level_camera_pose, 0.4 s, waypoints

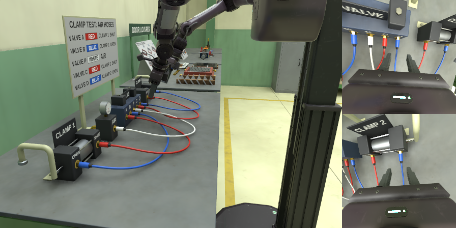R -32 282 1368, -36 92 -19, 18 26 95, 42. L -81 281 1116, -27 92 29, 18 -25 95, 43. Base. Camera 382, 0 32 95, 100 0 0
R492570592464592481518526595042 L480570529473592529518475595043 B500500500

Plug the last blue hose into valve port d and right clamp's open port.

R507560590465592481517526595048 L494560526474592529518476595048
